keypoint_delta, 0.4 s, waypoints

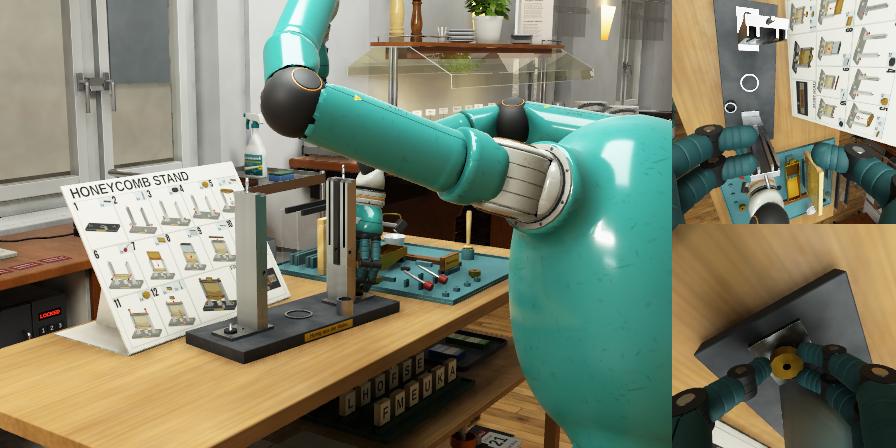R 41 427 1605, -15 98 -16, 37 -10 -92, 19, tips 0 -18 144, 12 19 146, -12 18 146. L -70 115 1469, -19 95 25, -70 -31 65, 38, tips 0 28 129, 12 -27 131, -12 -27 131. Base. Camera 480, 0 19 98, 100 0 0

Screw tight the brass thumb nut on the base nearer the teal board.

R500500500504502505499499494t500499500i500502499m500501499 L499499500505503497499499502t500500500i500500500m500500500 B500500500
